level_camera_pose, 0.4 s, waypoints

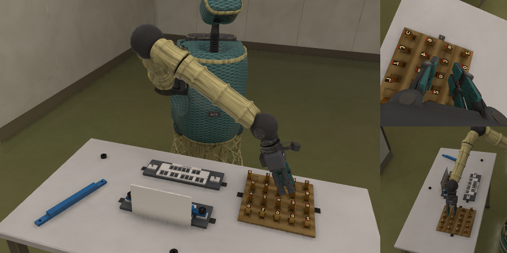R 338 714 886, 42 90 -11, -25 -1 -97, 34. Base. Camera 1703, 1 49 87, 100 -2 0
R585678471542590489475499403034 B500500500

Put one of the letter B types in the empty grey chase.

R585681471541590489474500403034
